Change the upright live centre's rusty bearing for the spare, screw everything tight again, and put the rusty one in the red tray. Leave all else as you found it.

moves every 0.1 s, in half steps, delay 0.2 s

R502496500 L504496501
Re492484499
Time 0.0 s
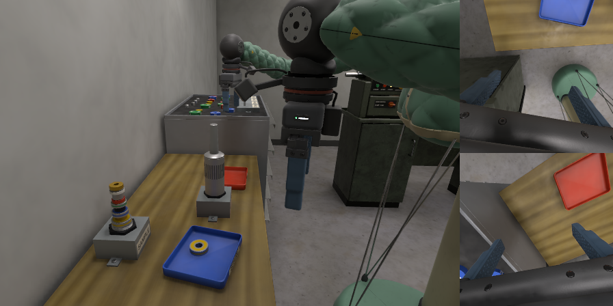C520 R501549506500600500466500406110e587519596 L525548340500600500534500594110e621512260

Re490458508
Re490442512
R504498503e490434512
Re490432510
Re487428506
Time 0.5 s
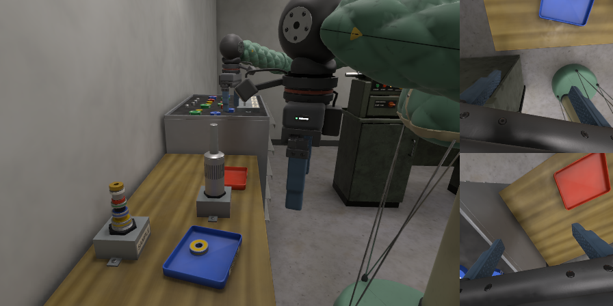C520 R501549506500600500466500406110e586508599 L525547340500600500534500594110e621512260

Re489434504
Re488434500
Re488432498
Re489432496
Re487436492
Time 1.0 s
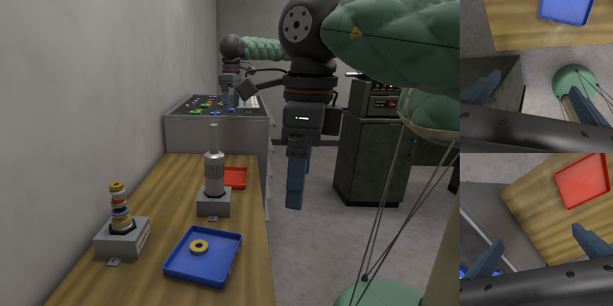C520 R501549506500600500466500406110e584489602 L525547340500600500534500594110e621512260

Re488434490 Le486490500
Re486436485
Re485434481
Re487438481
Re489460484
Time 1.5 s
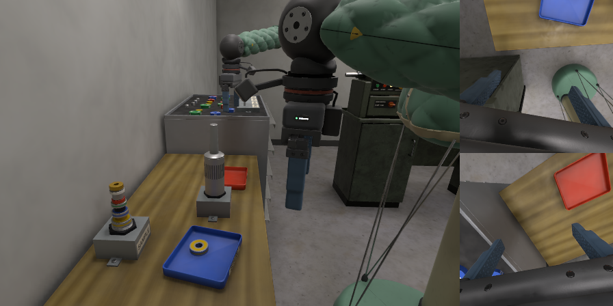C520 R501549506500600500466500406110e583470600 L525547340500600500534500594110e621512260

hold
L502496502
hold
hold
hold
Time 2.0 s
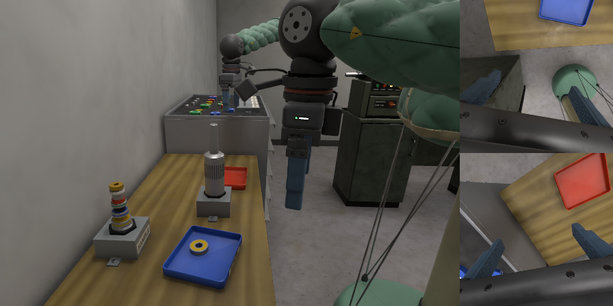C520 R501549506500600500466500406110e582465599 L525547340500600500534500594110e621512260

R499496484500500500496 L498478512500516500500
R494496464500500500487 L491456527500532500494
R486498439 L482436544500538500500
R480500419500500500491 L473428560500538500489
R477498409e438504424 L466434575500538500500
R479498411500500502496e442500423 L465448585500540500494
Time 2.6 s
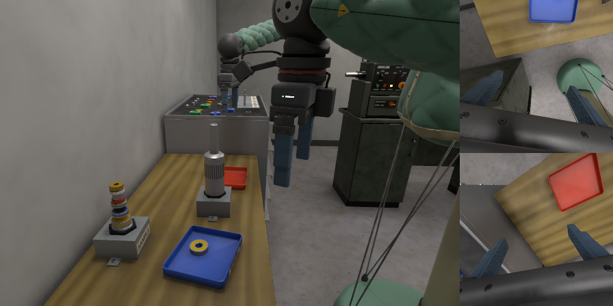C520 R498549494501600500466500406088e575465591 L521536348500600500556500583099e608503260

R486502431 L464460591500540500500
R493508456 L463468595502538500494
R497504481 L463468595502538502500
L464472591502538502497
L468476576502538500500
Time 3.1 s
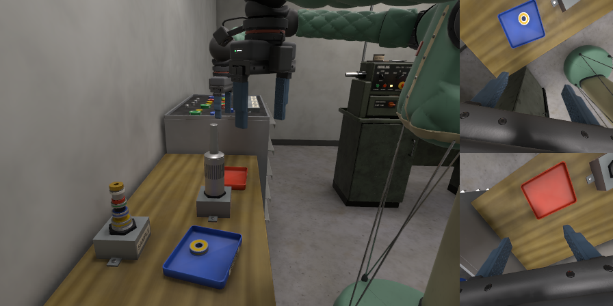C520 R493550478500600500466500406084e566466579 L510527372500600500582500558087e581475267

L479484553500536500500
L491490527502524500500
hold
hold
hold
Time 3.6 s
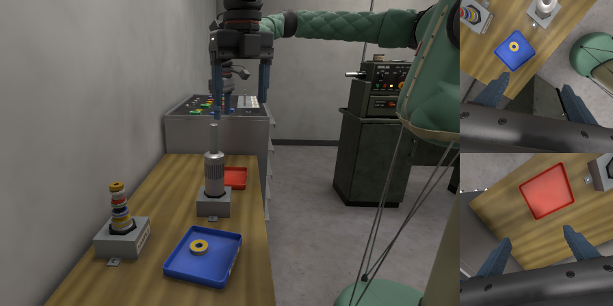C520 R493550478500600500466500406084e565466578 L505523384500600500593500536084e569462275

hold
hold
R503498505 L503496505
R505496505 L503494505
L506494503
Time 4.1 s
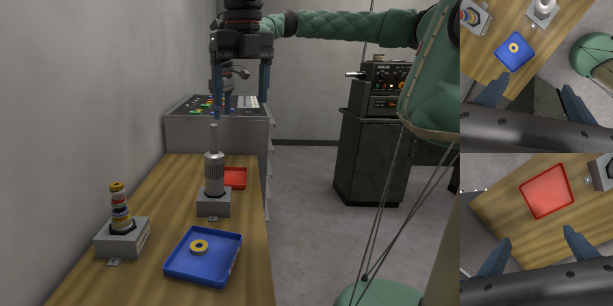C520 R493550478500600500466500406084e566466579 L505523384500600500593500536084e569462275

hold
hold
hold
hold
hold
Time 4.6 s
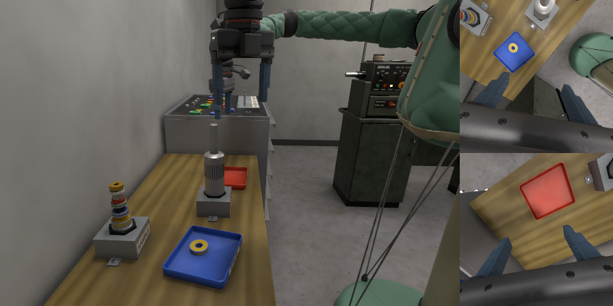C520 R494550478500600500466500406084e566465579 L505523384500600500593500536084e569461275

L502496500
L502496498
L503496496500502500500
hold
L503496496500502500500
L503496494498504502500
L503496492498504502500
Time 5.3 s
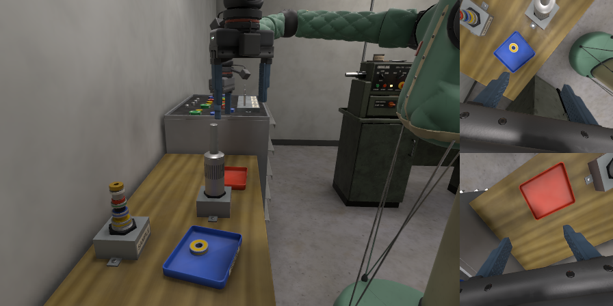C520 R494550478500600500466500406084e566465579 L505523384500600501594500535084e570462274

L503496492500504500500
L501496492500506500500
L502498490500506500500e498492502
L502498490500506500500e500488500
L502496488502506500500e502492500
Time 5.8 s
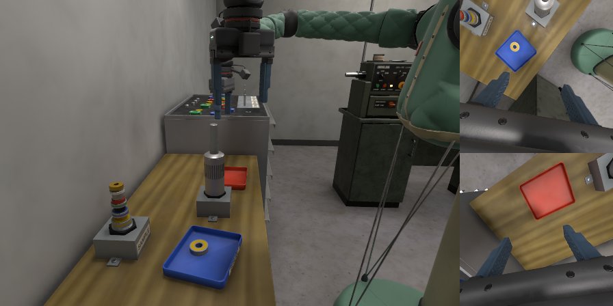C520 R494550478500600500466500406084e566465579 L505523381500600500595500530084e571463273

L502496488500506500500e500498500
L502496488500508500500e500496500
L502498488500510500500e502494498
L500498486502510500500e504494499
L500500486502510500500e502498500
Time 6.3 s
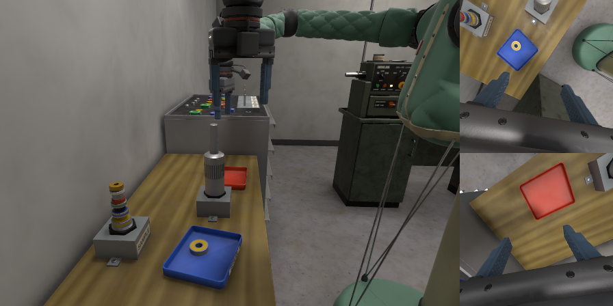C520 R494550478500600500466500406084e566465579 L504523378500600501597500524084e574464271

L502500486500510500500e502496498
L502500486500510500500e502496498
L502498486502512500500e502496500
L502500486502512500500e502496500
L502502486502512500500e502496500
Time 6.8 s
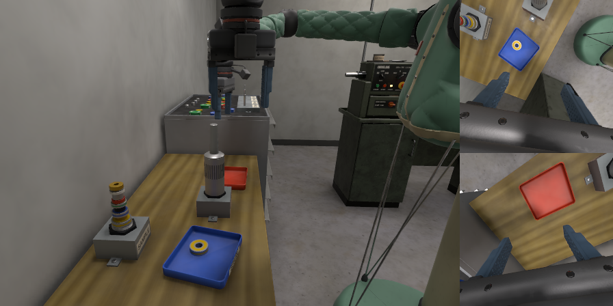C520 R494550478500600500466500406084e566465579 L504524373500600502599499514084e578467269

L502502486502512500500e502498500
L504500487502514500500e504494499
L504502487502516500500
L504504489502516500500
L504506490502516500500e502494498
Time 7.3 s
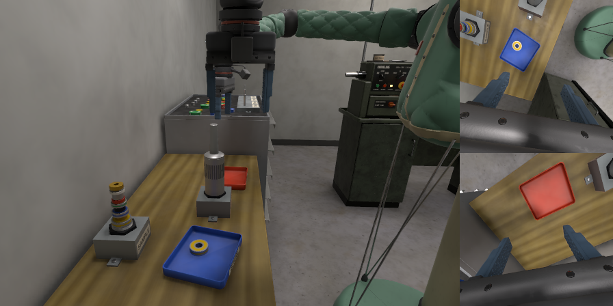C520 R494550478500600500466500406084e566465579 L504525370500600504600499501084e581472267

L504504490502516500500e500488502
L503504492504518501500e500492502
L503506492504518501500
L503506492504518501500
L505510495504520501500
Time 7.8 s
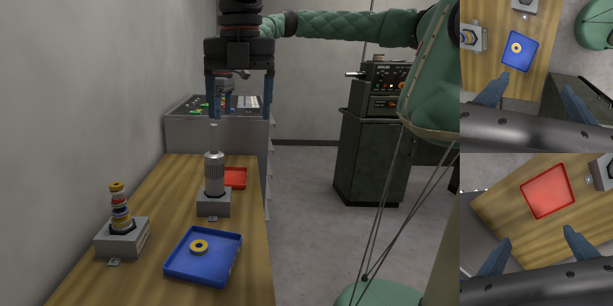C520 R494550479500600500466500406084e566465579 L503527367501600507599500486084e583478266

L507508497504520501500
Re492510490 L506508499504522501500e496496501
L504508501504522501500e493500503
L504508503504522501500e491504505
L505510505504522501500e493514503
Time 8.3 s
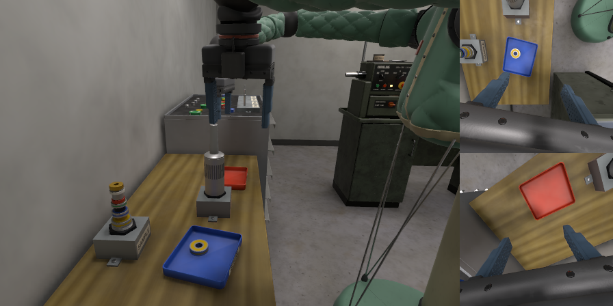C520 R494550478500600500466500406084e566466579 L503530367502599510595501469084e584488266

L504506503504524501500e494434497
L507512505504526501500
L503502507503524505500e491528505
L503512515508526503500
L498506514508526503500e481568513
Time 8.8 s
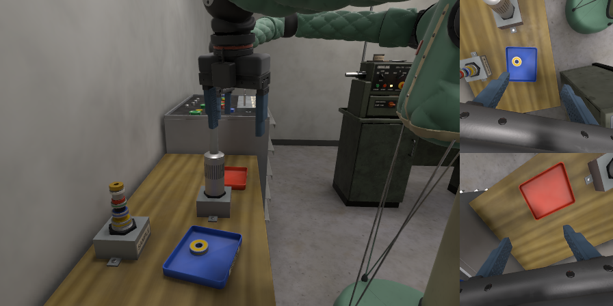C520 R494550479500600500466500406084e566466579 L503534370504599513585503447084e583481266

L499510518506526503500e480570513
L499508520506526503500e475564518
L500504522504526503500e475554516
L498504524503528505500e473546518
L497504528505530505500e470544519
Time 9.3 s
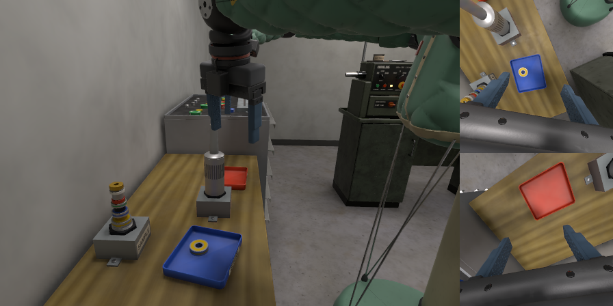C520 R494550478500600500466500406084e566466579 L501537374506598517571508430084e580490268

L497504528505528505500e470542521
L497502526503528505500e468536523
L497502528503528505500e465532524
L497500530503530505500e466528522
L496500532503530505500e466526522
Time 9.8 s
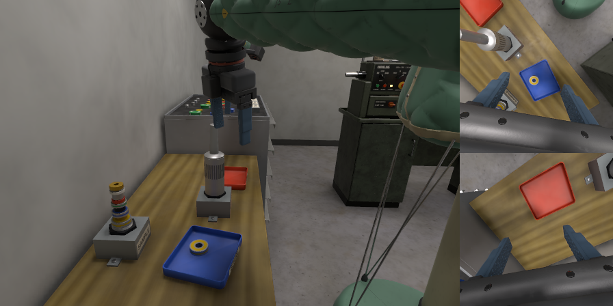C520 R494550478500600500466500406084e566466579 L500539381507598519547514413084e574496272

L496500532503530505500e463524526
L496498532503528505500e465520524
L498496532503528507500e465514524
L496496532501528506500e463510524
L496494532501530506500e463514526
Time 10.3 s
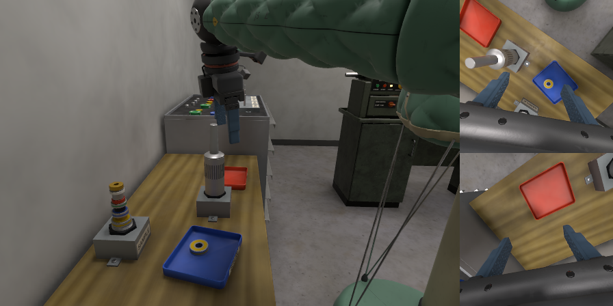C520 R494550479500600500466500406084e566466579 L498539390508598520522518404084e567498277

L496492532501530504500e463510526
L497494530501528504500e465504524
L497492530501528506500e465500524
L497492530501526506500e465502526
L497490528499526506500e465500526
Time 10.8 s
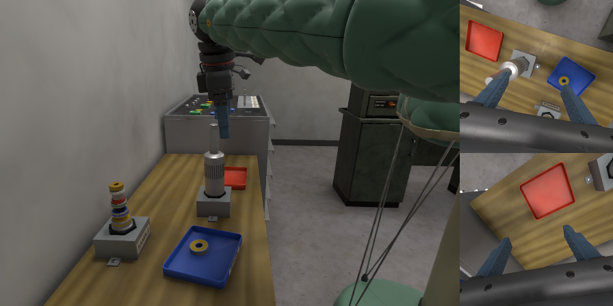C520 R494550478500600500466500406084e566466579 L496539397509598518497519402084e559498282

L497490526499526506500e465498528
L497490526499526506500e467494525
L497490526499526506500e467492525
L498488524499526506500e470488523
L498488522497524506500e469492525
